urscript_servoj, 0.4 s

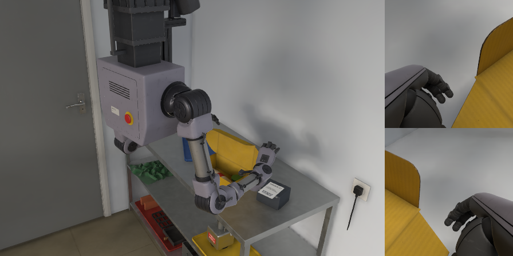R joints -1 13 92 135 -22 -120, 581 -185 1067, 86 30 -42, 39 15 91, 63, tips 11 7 124, 24 85 126, 5 86 125, -14 86 122, -36 86 110. L joints 4 7 98 66 -28 -58, 606 192 1065, 70 -31 -64, -58 27 -77, 64, tips 11 -6 124, 24 -86 126, 5 -86 125, -14 -86 122, -36 -86 109. Torso joints 643. Base. Camera -677 -964 1876, 63 65 -43, 72 -69 2
servoj([-0.0091, 0.2286, 1.6002, 2.3490, -0.3870, -2.0890]) # right
rq_move(87) # right
set_thumb([0.011, 0.007, 0.124]) # right
set_index([0.024, 0.085, 0.126]) # right
set_middle([0.005, 0.086, 0.125]) # right
set_ring([-0.014, 0.086, 0.122]) # right
set_little([-0.036, 0.086, 0.110]) # right
servoj([0.0720, 0.1205, 1.7087, 1.1551, -0.4814, -1.0046]) # left
rq_move(84) # left
set_thumb([0.011, -0.006, 0.124]) # left
set_index([0.024, -0.086, 0.126]) # left
set_middle([0.005, -0.086, 0.125]) # left
set_ring([-0.014, -0.086, 0.122]) # left
set_little([-0.036, -0.086, 0.109]) # left
set_torso([0.643])
set_base([0.000, 0.000, 0.0000])

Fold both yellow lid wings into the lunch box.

servoj([-0.1272, 0.1719, 1.7358, 2.2621, -0.3543, -1.9709]) # right
rq_move(89) # right
set_thumb([0.016, 0.008, 0.124]) # right
servoj([-0.0494, 0.0564, 1.8417, 1.0647, -0.4979, -0.9047]) # left
rq_move(90) # left
set_thumb([0.017, -0.009, 0.124]) # left
